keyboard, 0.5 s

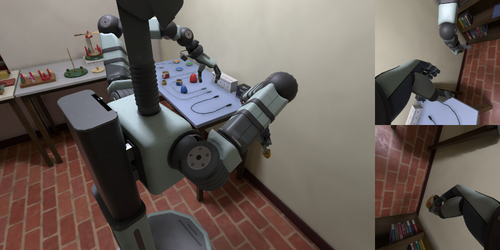R 331 640 665, 25 74 -62, 36 53 77, 0, tips 13 33 104, 14 45 106, 5 38 53, -8 36 47. L 79 370 833, 0 100 -1, -100 0 9, 53, tips 13 -8 105, 18 -73 106, 4 -74 105, -10 -75 102. Base. Camera 1416, -2 59 81, 100 3 0

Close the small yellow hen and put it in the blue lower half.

R> a6 r23 w10 i1 e11 j17 L> z5 thumb 0 8 0 index 0 -4 0 middle 0 -3 0
